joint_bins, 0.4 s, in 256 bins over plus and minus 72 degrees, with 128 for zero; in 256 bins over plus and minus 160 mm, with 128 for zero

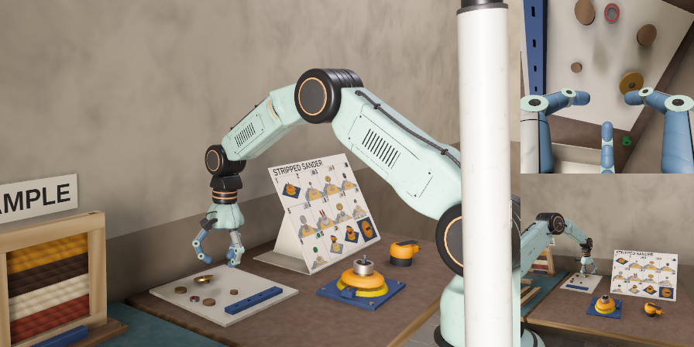R joints 11 47 71 2 56 6, 597 -121 912, 0 0 -100, 95 -31 0, 53, tips 0 -35 136, 30 17 136, -29 17 136. Torso joints 288. Base. Camera -204 850 1365, 57 -80 -18, -81 -59 3

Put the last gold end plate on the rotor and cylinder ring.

123 140 109 127 136 116 96 128 128 128 128 128 128 128 128 128 128 128 128 128
